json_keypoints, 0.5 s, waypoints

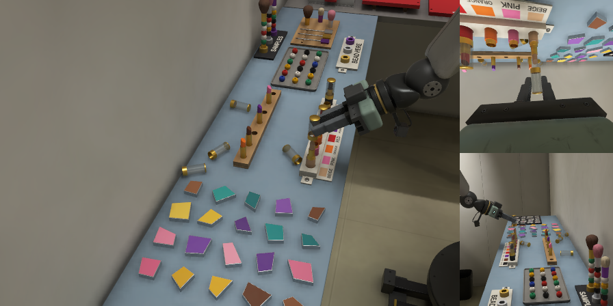R 586 235 125, 84 22 -50, -26 97 0, 20. Base. Camera 500 1000 689, 26 -72 -64, -95 -32 -3
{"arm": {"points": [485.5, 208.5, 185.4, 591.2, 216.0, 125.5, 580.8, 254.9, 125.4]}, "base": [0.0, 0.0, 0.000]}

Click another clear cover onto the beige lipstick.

{"arm": {"points": [485.7, 208.8, 166.0, 588.7, 226.0, 105.9, 583.4, 245.4, 105.9]}, "base": [0.1, 0.0, 0.000]}
